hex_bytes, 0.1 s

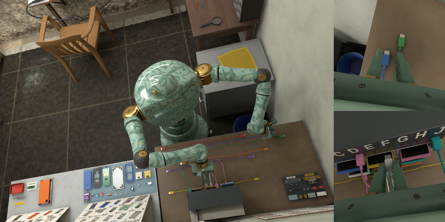R -41 1380 136, 9 77 -63, -99 0 -14, 14. L 391 1530 443, 64 77 8, 13 -1 -99, 25. Base. Camera 1577, -17 91 38, 98 18 0

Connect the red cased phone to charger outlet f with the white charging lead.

82580A81B800800800FFF800800800800800800C63800800800
